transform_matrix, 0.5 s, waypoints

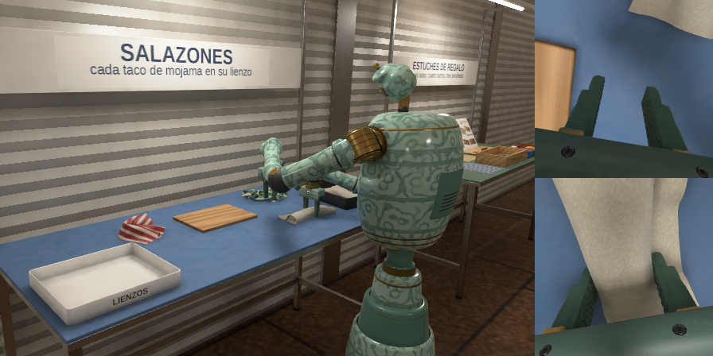R 447 11 18, 0 0 -100, 100 1 0, 50. L 518 201 114, 1 0 -100, -100 -2 -1, 38. Base. Camera -795 1474 643, 70 -67 -24, -69 -73 2
right matrix: -0.013 1.000 0.000 0.447 1.000 0.013 -0.002 0.011 -0.002 0.000 -1.000 0.018; gripper: 0.050
left matrix: 0.023 -1.000 0.007 0.518 -1.000 -0.023 0.002 0.201 -0.002 -0.007 -1.000 0.114; gripper: 0.038
base: 0.000 0.000 0.000

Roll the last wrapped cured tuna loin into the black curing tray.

right matrix: 0.020 1.000 -0.002 0.448 1.000 -0.020 -0.003 0.011 -0.003 -0.002 -1.000 0.048; gripper: 0.046
left matrix: 0.023 -1.000 0.006 0.518 -1.000 -0.023 0.002 0.201 -0.002 -0.006 -1.000 0.114
